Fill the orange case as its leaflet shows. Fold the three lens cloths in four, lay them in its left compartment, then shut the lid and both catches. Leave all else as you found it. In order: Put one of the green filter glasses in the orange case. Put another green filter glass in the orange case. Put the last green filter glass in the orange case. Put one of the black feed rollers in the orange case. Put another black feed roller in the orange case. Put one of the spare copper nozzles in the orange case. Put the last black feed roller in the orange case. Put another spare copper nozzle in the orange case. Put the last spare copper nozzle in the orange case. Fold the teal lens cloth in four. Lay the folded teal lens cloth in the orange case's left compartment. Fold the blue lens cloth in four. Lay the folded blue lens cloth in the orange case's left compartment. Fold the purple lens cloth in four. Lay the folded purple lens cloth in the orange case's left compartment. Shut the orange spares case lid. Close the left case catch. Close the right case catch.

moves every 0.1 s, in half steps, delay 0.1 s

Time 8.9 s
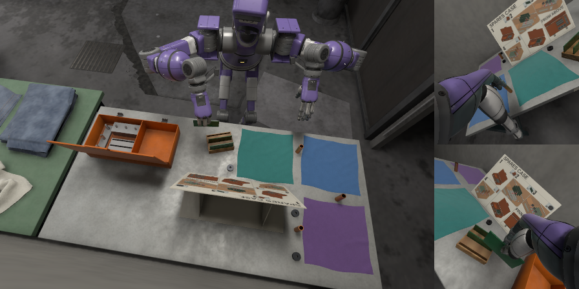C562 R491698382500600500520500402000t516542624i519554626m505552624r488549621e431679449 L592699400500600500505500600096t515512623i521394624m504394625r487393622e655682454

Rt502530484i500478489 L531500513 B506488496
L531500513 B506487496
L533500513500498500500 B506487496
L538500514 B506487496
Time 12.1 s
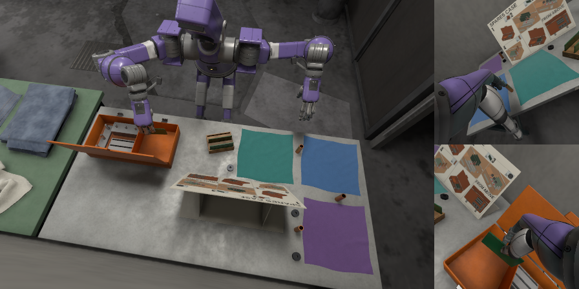C562 R436698372500600500511500401000t516541624i522554626m504552625r488550622e383679445 L593699400500600500505500600096t515512623i521394624m504394625r487393622e620691481

hold
hold
hold
hold
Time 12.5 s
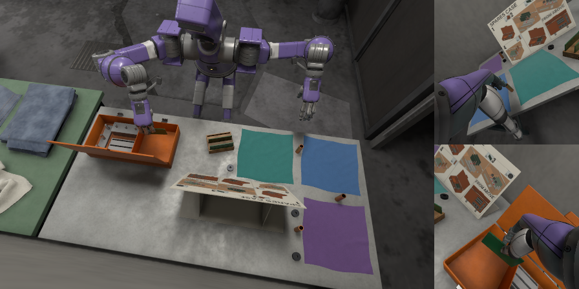C562 R436698372500600500511500401000t516541624i522554626m504552625r488550622e383679445 L593699400500600500505500600096t515512623i521394624m504394625r487393622e620691482

R499500499
R490500498
R478502496497502500500
R463502493497504500500
R449502489496504501500
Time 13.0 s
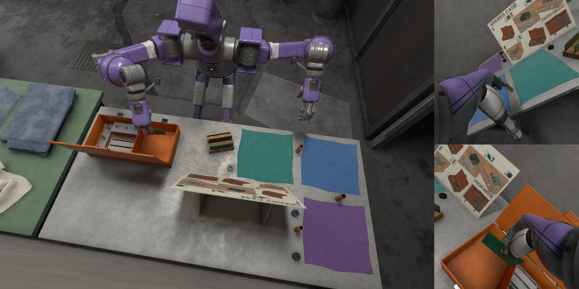C562 R435698372500600500511499401000t516541624i522554626m504552625r488550622e382679446 L593699400500600500505500600096t515512623i521394624m504394625r487393622e620691482

R438502486496504501500
R433504486494506500500
R428504484494506500500
R428504484493506501500
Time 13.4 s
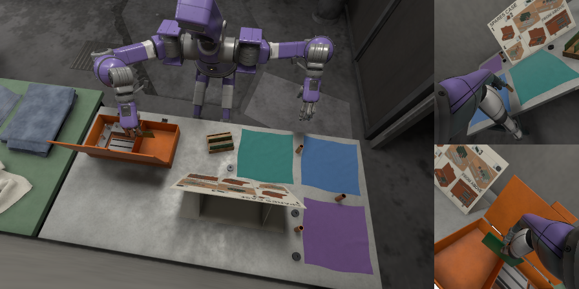C562 R422698369500600496508496400000t516541624i522554626m504552625r488550622e379682451 L593699400500600500505500600096t515512623i521394624m504394625r487393622e620691482

R428504484493508501500
R430504486494506500500
R428504484494506500500
R435510486494506503500
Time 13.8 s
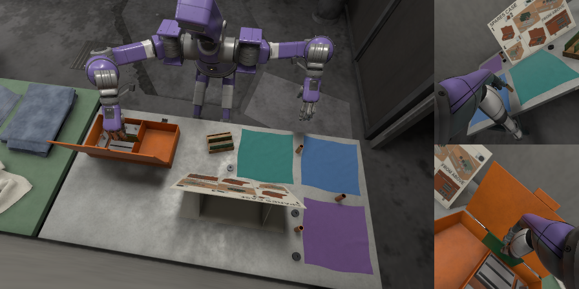C562 R406699365500600491503491400000t516541624i522554626m504552625r488550622e376684456 L593699400500600500505500600096t515512623i521394624m504394625r487393622e620691482

R447524487496506501500
R464538490497504500500
R478548493t500529485m500496498r501495497
R489550497e494510514
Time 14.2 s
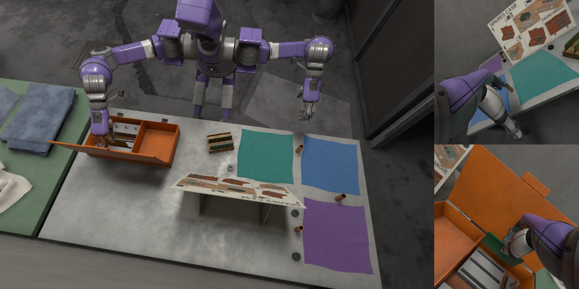C562 R395704363499599489499489401000t516541624i522554626m504552625r488550622e375686459 L593699400500600500505500600096t515512623i521394624m504394625r487393622e620691482

R497542497
R500530497
R499516499
R500504500
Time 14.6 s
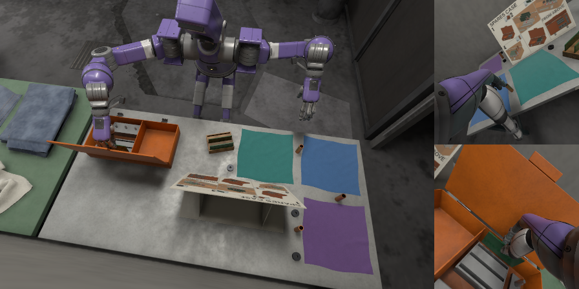C562 R394713362499599488499488401000t515541624i522554626m504552625r488550621e374689461 L593699400500600500505500600096t515512623i521394624m504394625r487393622e620691482

hold
hold
R500500500
R500504500500498500500
R500510500i497478489r500496498
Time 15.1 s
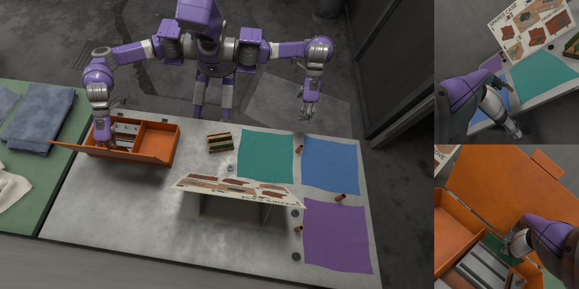C562 R394713362499599488499488401000t515541624i522554626m504552625r488550621e374689461 L593699400500600500505500600096t515512623i521394624m504394625r487393622e620691482

R500512500
R501510501
R501510501500498500500
R500510500
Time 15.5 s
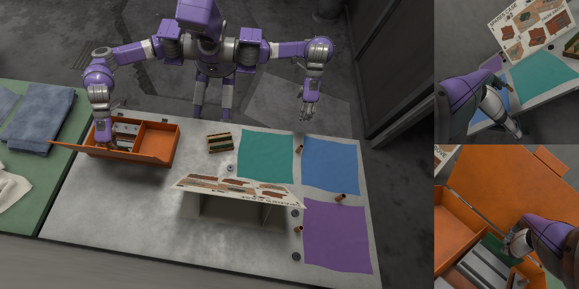C562 R394716362499599488500488401000t515541624i522554626m504553625r487550621e374689461 L593699400500600500505500600096t515512623i521394624m504394625r487393622e620691482

R500508500
hold
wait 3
R500500500
R500504500
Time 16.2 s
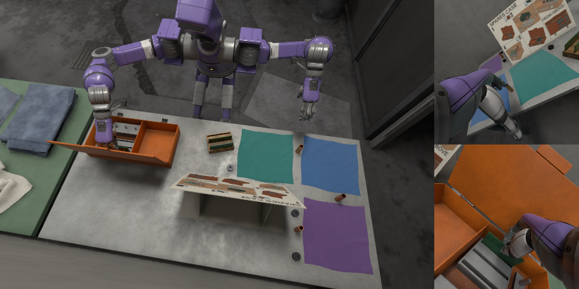C562 R394717362499599488501488401000t515541624i522554626m504553625r487550621e374690462 L593699400500600500505500600096t515512623i521394624m504394625r487393622e620691482

R500506500
R500506500
R500508500i497477488r502494497
R500512500
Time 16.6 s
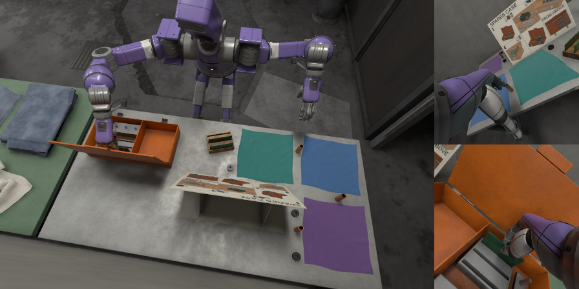C562 R394717362499599488501488401000t515541624i522554626m504553625r487550621e373690462 L593699400500600500505500600096t515512623i521394624m504394625r487393622e620691482

R500500500
Rr501496498
hold
hold
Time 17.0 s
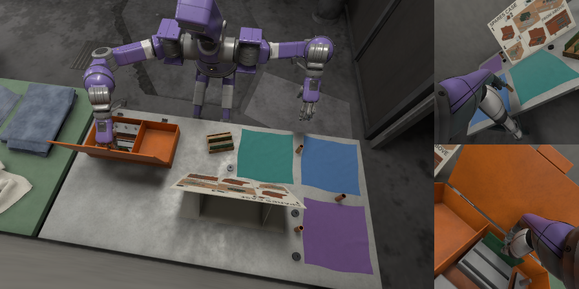C562 R394717362499599488501488401000t515541624i521554625m504553625r488550621e374690462 L593699400500600500505500600096t515512623i521394624m504394625r487393622e620691482

hold
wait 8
R499500499
hold
R500502497
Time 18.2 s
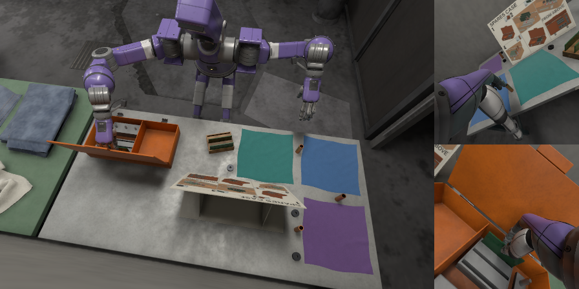C562 R394717362499599488501488401000t515541624i521554625m504553625r488550621e374690462 L593699400500600500505500600096t515512623i521394624m504394625r487393622e620691482

R500504497
R499506499
R499508501
R499508501
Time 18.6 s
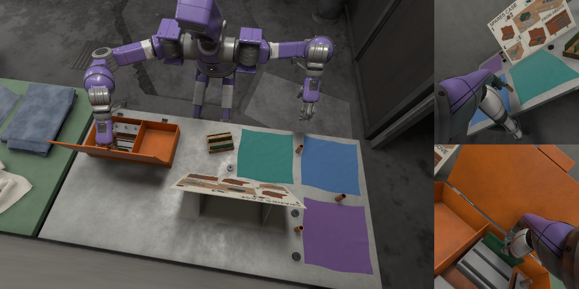C562 R394718361499599488501488401000t515541624i521554625m504553625r488550621e374690461 L593699400500600500505500600096t515512623i521394624m504394625r487393622e620691482

R500506500
R500506500
R500506500
hold
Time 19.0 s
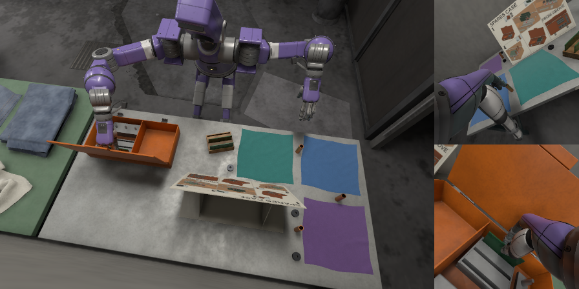C562 R394720362499599488501488401000t515541624i521554625m504553625r488550621e374691462 L593699400500600500505500600096t515512623i521394624m504394625r487393622e620691482

Rr500497498
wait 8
R500502500
R500502500499500501500
R500504500
R500506500497500500500
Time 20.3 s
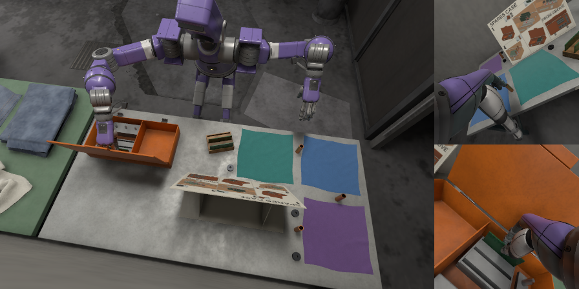C562 R394720362499599488501488401000t515541624i521554625m504553625r488550621e373691462 L593699400500600500505500600096t515512623i521394624m504394625r487393622e620691482

R500508500497500500500
R500508500497500500500i498476487r500498499
R500508500497500500500
R500510500
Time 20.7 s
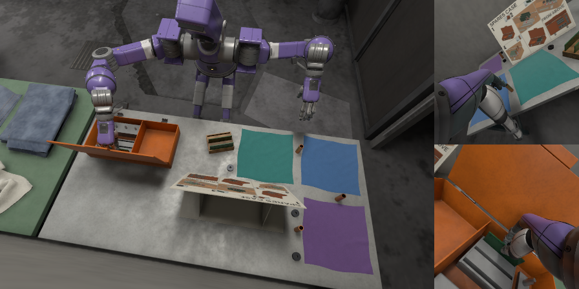C562 R394721362498599485501485401000t515541624i521554625m504552625r488550621e373692463 L593699400500600500505500600096t515512623i521394624m504394625r487393622e620691482

R500510500499500501500
R500510500499500501500
R499512499497498500500
R500512497497498500500
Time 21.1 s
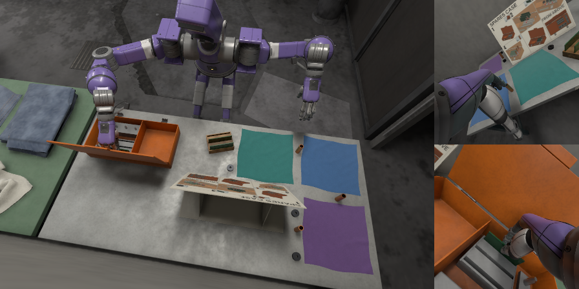C562 R394722362498599483500483401000t515541624i522554625m504552625r488550621e373692464 L593699400500600500505500600096t515512623i521394624m504394625r487393622e620691482

R499500499500500500500
hold
R500502497
hold
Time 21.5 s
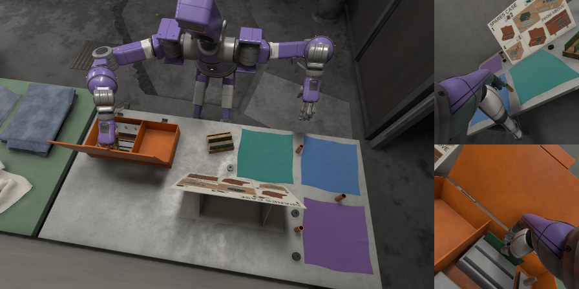C562 R394722362498598482500482402000t515541624i522554625m504552625r488550621e372692465 L593699400500600500505500600096t515512623i521394624m504394625r487393622e620691482

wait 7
Rt500520491i498484493m500499500r500499500
Rt499487500i500499500m500499500r500499500
Rt500489500i501500500m500500499r500499500
Rt500489499i501500500
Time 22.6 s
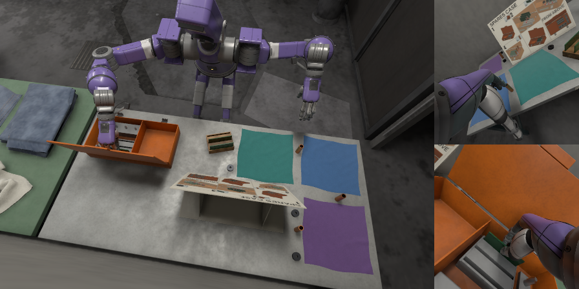C562 R394722362498598482500482402001t515537624i521554626m504551625r488550621e372692465 L593699400500600500505500600096t515512623i521394624m504394625r487393622e620691482

Rt500489500m500501500r500501500
Rt499497501
Rt499501501
hold
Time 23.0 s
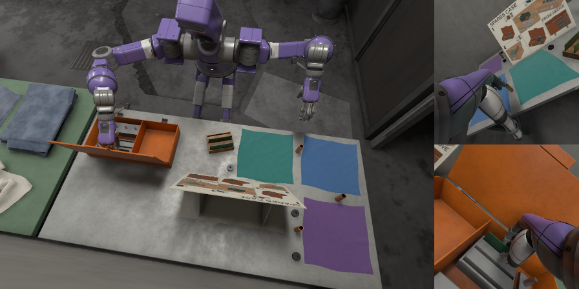C562 R394722362498598482500482402012t514526624i522555626m504551624r488551621e372692465 L593699400500600500505500600096t515512623i521394624m504394625r487393622e620691482

Rt500503500
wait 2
R500498500500500500500
R500496500
R501490499497500500500
R501484499494500500500i499498499
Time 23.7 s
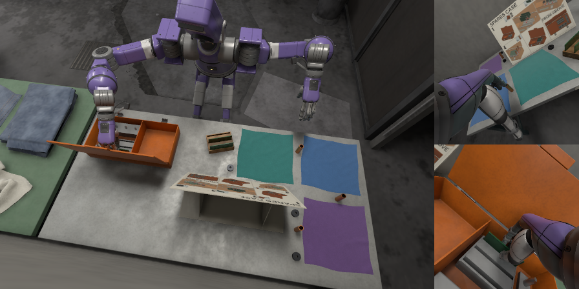C562 R394722362498598481500481402008t514530624i522555626m504552624r488551621e372692465 L593699400500600500505500600096t515512623i521394624m504394625r487393622e620691482

R500482500493500501500i499499499
R499484501493500501500
R500484500493500501500
R500486500
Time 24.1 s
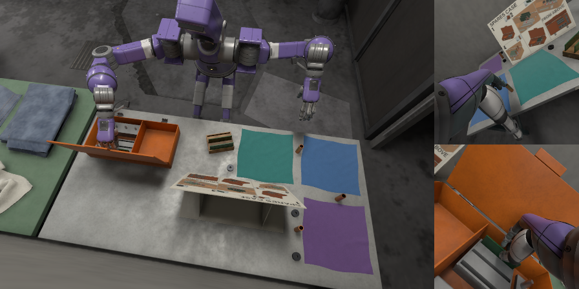C562 R394718362497597477500477403007t514530624i521553625m504552624r488551621e372692466 L593699400500600500505500600096t515512623i521394624m504394625r487393622e620691482

R500488500496500501500
R500492500
hold
hold
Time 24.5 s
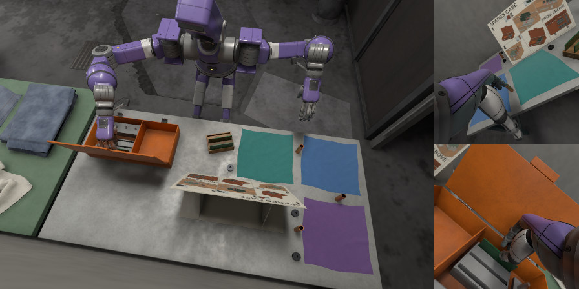C562 R394716361496596474501474403008t514530624i521553625m504552624r488551621e372692467 L593699400500600500505500600096t515512623i521394624m504394625r487393622e620691482

R500500500
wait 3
R500502503
hold
R500504503
R500506503
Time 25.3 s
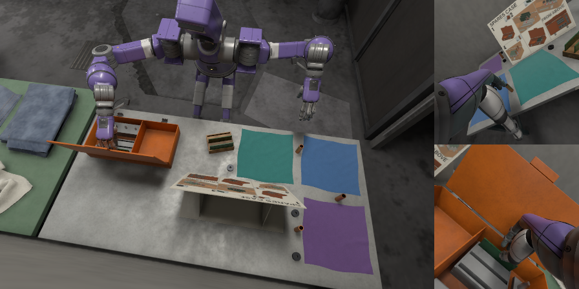C562 R394716362496596474501474403008t514530624i521553625m504552624r488551621e372692467 L593699400500600500505500600096t515512623i521394624m504394625r487393622e620691482

R501506504
R501506504
R501508504
R501508504
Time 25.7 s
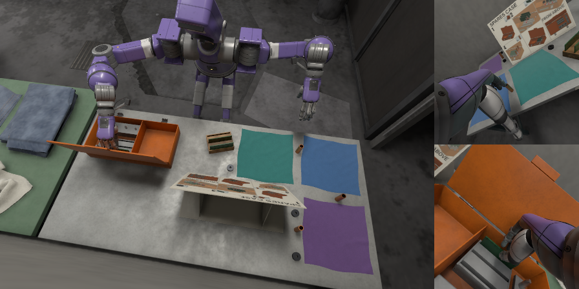C562 R394717363496596474501474403008t514530624i521553625m504552624r488551621e371692468 L593699400500600500505500600096t515512623i521394624m504394625r487393622e620691482

R500508503
R500510500
R500510500i500500501
R500510500
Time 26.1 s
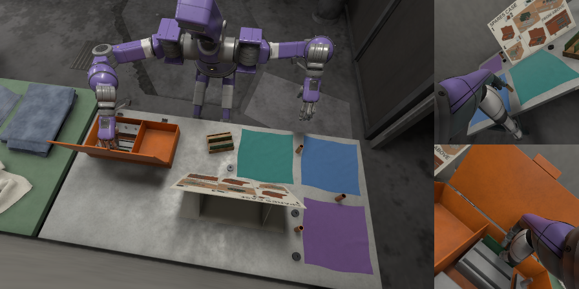C562 R394719363496596473501473404007t514530624i521553625m504552624r488551621e371692469 L593699400500600500505500600096t515512623i521394624m504394625r487393622e620691482

R500514500
R500518500
R500520500
R499502499500500500500i501502500
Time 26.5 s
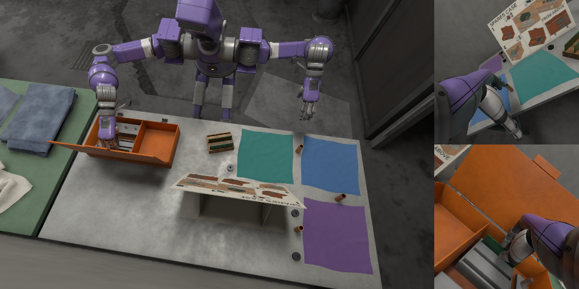C562 R394719363496596472501472404007t514530624i521552625m504552624r488551621e371693469 L593699400500600500505500600096t515512623i521394624m504394625r487393622e620691482

R499500499503500500500
Ri500501500
hold
R501502501
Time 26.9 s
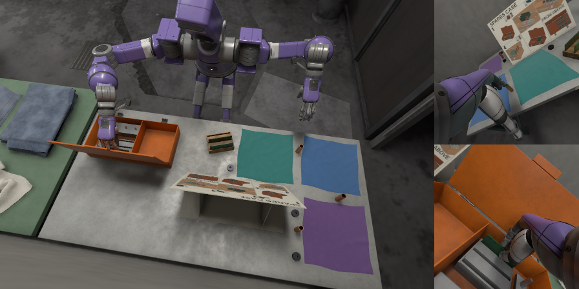C562 R394719363496596473501473404008t514530624i522554625m504552624r488551621e371692469 L593699400500600500505500600096t515512623i521394624m504394625r487393622e620691482

hold
R500500500t501503500i500508500m500510501r500509500
R500488503i500510500m500511501
R501470507i500510500r500509501
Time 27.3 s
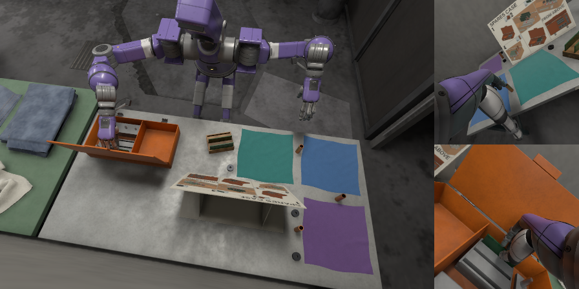C562 R394718363496596474501474404010t515531624i521557625m504557625r488555621e371692469 L593699400500600500505500600096t515512623i521394624m504394625r487393622e620691482

R508452512i500503500m500502500
R519448512500498500500i500499500
R546462512503496500500
R572478510506494500500i500498500m500499500
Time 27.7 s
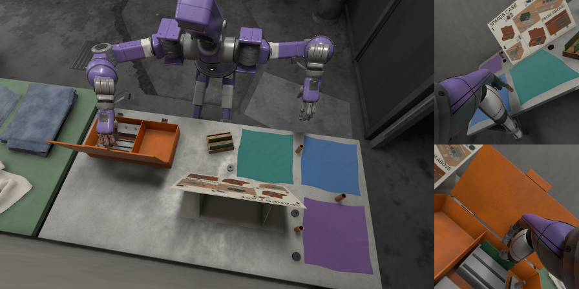C562 R397709365497596474501474404014t515533624i521562625m504562625r488561622e371691469 L593699400500600500505500600096t515512623i521394624m504394625r487393622e620691482

R589492511506492500500
R596498509507492499500
R596500509507492499500e514490460
R599500510506492500500
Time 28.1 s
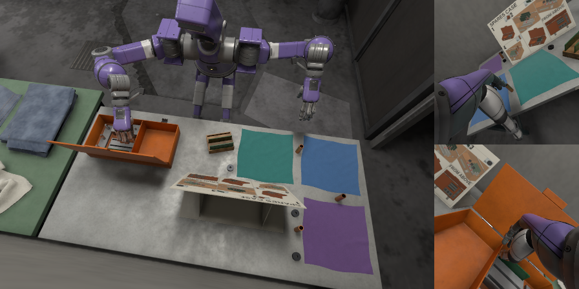C562 R416708368498598478507478403013t515533624i521561625m504561625r488561622e373690462 L593699400500600500505500600096t515512623i521394624m504394625r487393622e620691482

R597500508506492500500
R597500508507492499500
R597500508506492497500
R599500510504492499500
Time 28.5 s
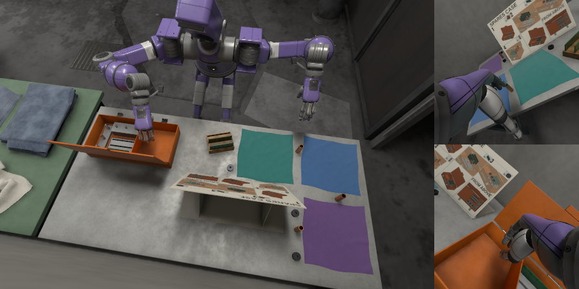C562 R436707370499598482512482402013t515533624i521561625m504561625r488561622e378688451 L593699400500600500505500600096t515512623i521394624m504394625r487393622e620690482

R596500509506492500500
R597500508506492500500e548480440
R596500509506492500500
R596500509506492500500
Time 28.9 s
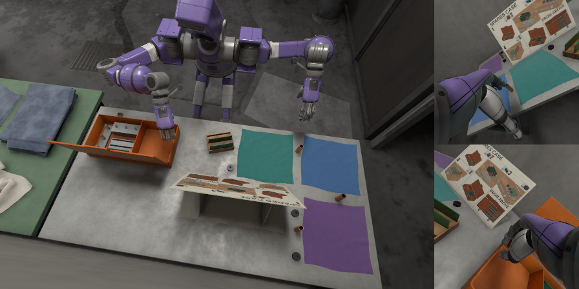C562 R457707372500599486518486403013t515533624i521561625m504561625r488561622e387685439 L593699400500600500505500600096t515512623i521394624m504394625r487393622e620690482

R597500511507492499500
R595500508507492499500
R595500508504490499500
R597502508504492499500
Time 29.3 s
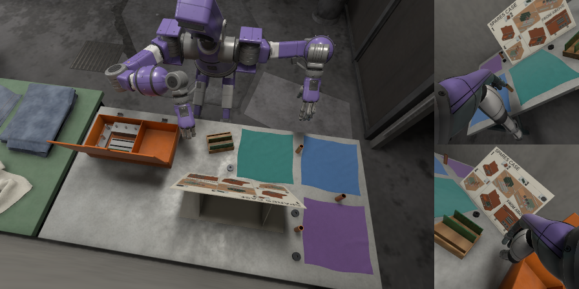C562 R478708374501600491523491403013t515533624i521561625m504561625r488561622e400682427 L593699400500600500505500600096t515512623i521394624m504394625r487393622e620690482

R595510508504492499500
R587520506503494500500
R576530503503496500500
R561534501
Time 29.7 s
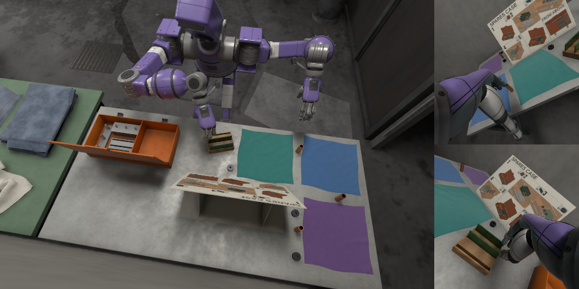C562 R497710376502600493528493404013t515533624i521561625m504561625r488561622e415681418 L593699400500600500505500600096t515512623i521394624m504394625r487393622e620690482

R547532500499498499500
R531522498499498499500
R516510499
R506504500
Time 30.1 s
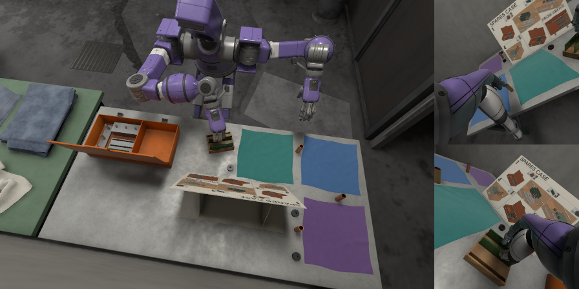C562 R506716376502600494529493405013t515533624i521561625m504561625r488561622e423684414 L593699400500600500505500600096t515512623i521394624m504394625r487393622e620690482

hold
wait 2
R500502500
R500508500
R500512500
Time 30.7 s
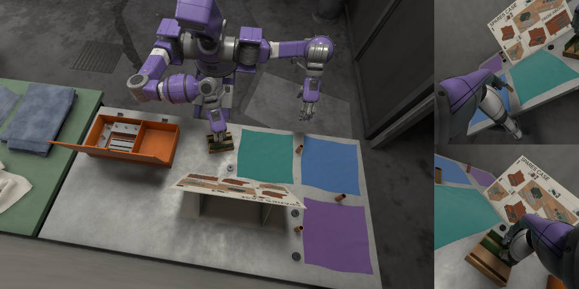C562 R506716376502600494529493405013t515533624i521561625m504561625r488561622e424684414 L593699400500600500505500600096t515512623i521394624m504394625r487393622e620690482

R500512500
R500510500
R500512500
R500512500
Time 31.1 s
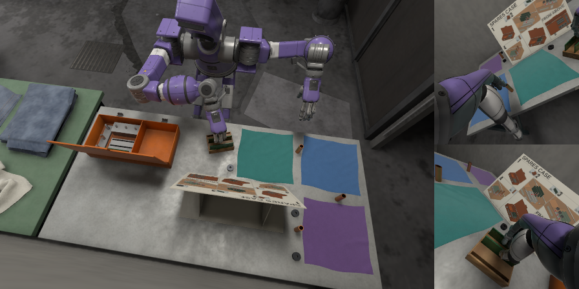C562 R506719376502600494530493405013t515533624i521561625m504561625r488561622e424685414 L593699400500600500505500600096t515512623i521394624m504394625r487393622e620690482

R500512500
R499512499
R499512499
R500510500
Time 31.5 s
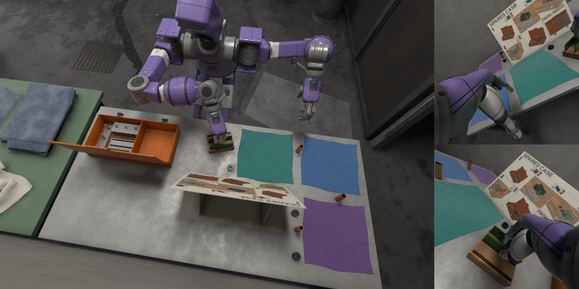C562 R506721376502600494529493405013t515533624i521561625m504561625r488561622e423687414 L593699400500600500505500600096t515512623i521394624m504394625r487393622e620690482

hold
hold
hold
Rt500505500i500496500m500495500r500495500
hold
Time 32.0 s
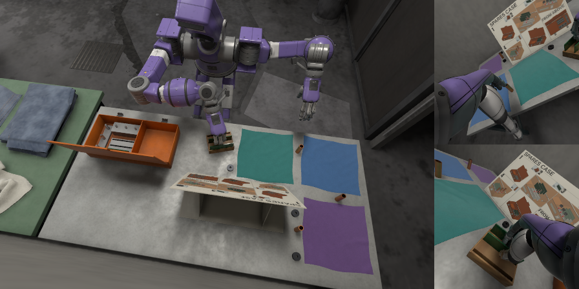C562 R506723376502600494529493405013t515533624i521561625m504561625r488561622e423688414 L593699400500600500505500600096t515512623i521394624m504394625r487393622e620690482

R501500499i500496500m500495500r500494500
Rt500504500i500496500m500495500r500494500
Rt500504500i500496500m500495500r500495500
Rt500504500i500495500m500496500
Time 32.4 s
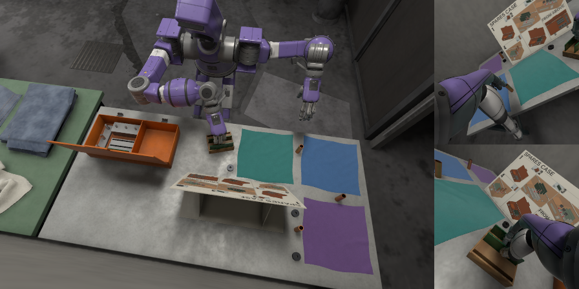C562 R506723376502600494529493405003t515538624i521556625m504555625r488555622e423688414 L593699400500600500505500600096t515512623i521394624m504394625r487393622e620690482

Rt500505498i500497499m500499499r500497500
Rt502518492i499491496m500496497
Rt503529485i498485492m501493495
Rt504531483i498482491m501491495r501494497
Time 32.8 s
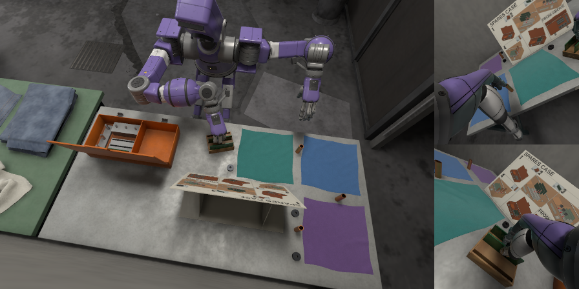C562 R506723376502600494529493405000t516540624i521554625m504553625r487551622e423687414 L593699400500600500505500600096t515512623i521394624m504394625r487393622e620690482

Rt504530484r501493497
Rt503529485
hold
R500500497
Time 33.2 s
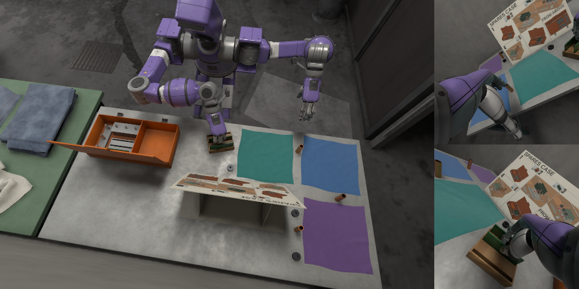C562 R506723376502600494530493405000t517541624i525553625m505552624r487549622e423688414 L593699400500600500505500600096t515512623i521394624m504394625r487393622e620690482

hold
hold
hold
R501486501
R501474501
